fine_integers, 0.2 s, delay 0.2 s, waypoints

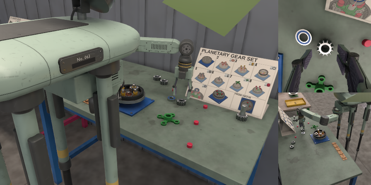R 682 -103 64, 0 0 -100, 25 -97 0, 60. Base. Camera -328 -575 600, 72 54 -44, 60 -80 1
68228,-10252,6431,-31138,-3907,70,6029,0,0,0

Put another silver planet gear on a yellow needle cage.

68359,-10455,4225,-31143,-3910,59,6027,49,-8,0
